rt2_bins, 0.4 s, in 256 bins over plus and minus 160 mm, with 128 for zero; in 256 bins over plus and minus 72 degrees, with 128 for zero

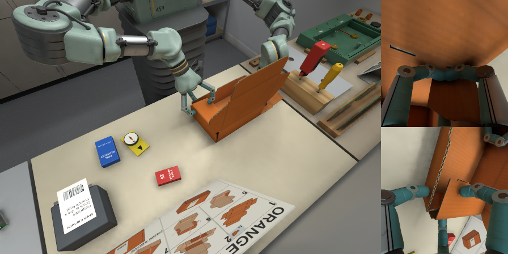R 469 -96 65, 44 25 -86, 90 -15 41, 59, tips 0 -36 138, 31 18 137, -36 16 137. L 551 90 0, 11 -22 -97, 53 84 -13, 1, tips 0 7 128, 6 -2 128, -10 -7 131. Base. Camera 808 -365 578, -46 30 -84, 54 84 1

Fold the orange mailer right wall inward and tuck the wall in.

0 130 128 117 121 141 127 169 128 132 127 123 126 126 132 126 127 128 128 128 128 128 128 248 128 128 128 128 128 128 128 128 128 128 128 128
